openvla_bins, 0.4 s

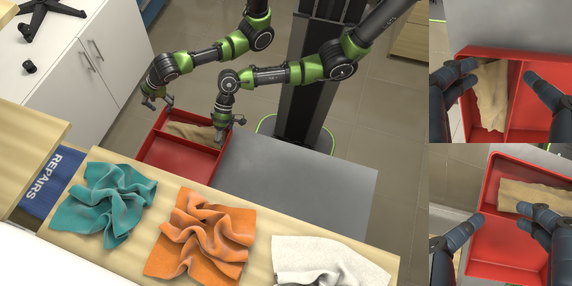R -209 -138 1257, 8 48 88, 100 -4 -7, 40, tips 0 -29 145, 12 28 146, -12 28 146. L 36 -34 1218, 8 48 87, -38 83 -42, 57, tips 0 38 145, 12 -37 146, -12 -36 146. Base. Camera 1183, -8 -48 -88

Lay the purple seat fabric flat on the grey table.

129 129 127 128 128 128 81 128 128 128 128 128 128 128 128 128 129 129 127 128 128 128 117 128 128 128 128 128 128 128 128 128 128 128 128
